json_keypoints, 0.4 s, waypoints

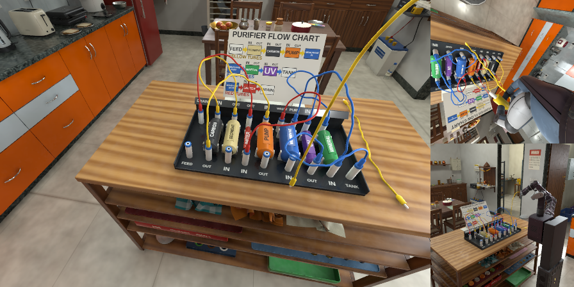R 471 -256 547, 94 -7 -34, -14 83 -54, 1, tips 14 30 90, 15 51 90, 5 38 53, -9 36 47, -18 35 43. Base. Head 10 46. Camera 130 11 607, 69 13 -72, 18 -98 0
{"arm": {"points": [358.5, -247.3, 587.4, 472.5, -264.3, 552.6, 469.6, -246.7, 541.0], "thumb": [14.3, 30.4, 89.5], "index": [15.2, 51.1, 90.2], "middle": [5.4, 37.5, 53.1], "ring": [-8.7, 36.1, 46.9], "little": [-18.2, 34.8, 43.0]}, "base": [0.0, 0.0, 0.000], "head": [0.179, 0.798]}

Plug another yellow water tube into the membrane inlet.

{"arm": {"points": [372.7, -133.4, 586.3, 488.0, -122.9, 552.9, 481.7, -107.4, 542.0], "thumb": [17.2, 47.4, 80.3], "index": [19.0, 34.3, 78.6], "middle": [5.5, 37.6, 53.1], "ring": [-9.0, 35.5, 47.2], "little": [-17.9, 34.8, 43.0]}, "base": [0.1, 0.0, 0.000]}
